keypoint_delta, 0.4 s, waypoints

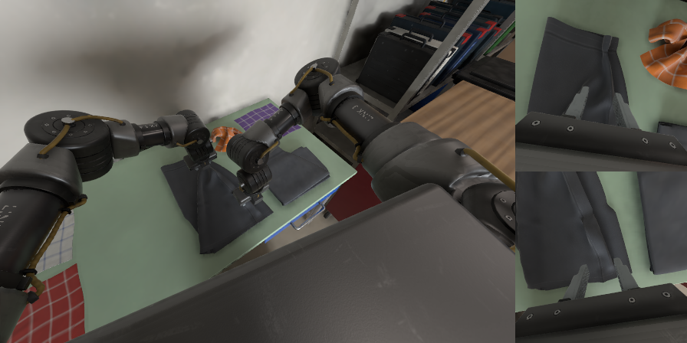R -30 612 292, -10 98 15, 83 0 56, 46. L -232 611 450, -23 91 34, 83 0 56, 45. Base. Head -22 56. Camera 1517, 0 83 56, 100 0 0

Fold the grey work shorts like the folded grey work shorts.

R497549483494497517487497512 L530542514514513468521512473 B500500500
